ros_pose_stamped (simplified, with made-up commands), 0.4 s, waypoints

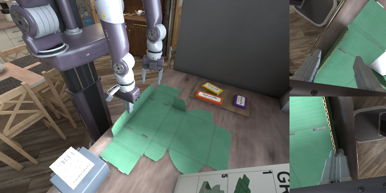R 370 -122 61, 0 0 -100, -100 -2 0, 2. L 378 62 111, -3 -9 -100, 90 43 -7, 67. Base. Camera 653 -429 497, -41 63 -66, 85 53 -2
right_pose: {position: {x: 0.3704, y: -0.1219, z: 0.0613}, orientation: {x: -0.715, y: 0.699, z: -0.002, w: 0.000}}
right_gripper: {position: 0.0025}
left_pose: {position: {x: 0.3777, y: 0.0620, z: 0.1106}, orientation: {x: 0.533, y: 0.845, z: -0.048, w: 0.011}}
left_gripper: {position: 0.0669}
base: {forward: 0.0000, left: 0.0000, turn_left: 0.000}

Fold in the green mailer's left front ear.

right_pose: {position: {x: 0.3702, y: -0.1220, z: 0.0598}, orientation: {x: -0.715, y: 0.699, z: -0.001, w: -0.002}}
right_gripper: {position: 0.0000}
left_pose: {position: {x: 0.3222, y: 0.0763, z: 0.1045}, orientation: {x: 0.658, y: 0.753, z: -0.016, w: -0.003}}
left_gripper: {position: 0.0609}
base: {forward: 0.0001, left: 0.0000, turn_left: 0.000}
